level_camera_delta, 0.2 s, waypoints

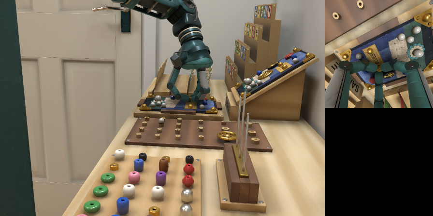R 81 231 884, 0 100 0, -48 0 88, 9, tips 0 -13 136, 12 7 136, -11 6 136. Base. Camera 248, 0 27 96, 100 -2 0

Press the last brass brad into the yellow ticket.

R500504499500500500497t500501499i499499500m501499500 B500500500
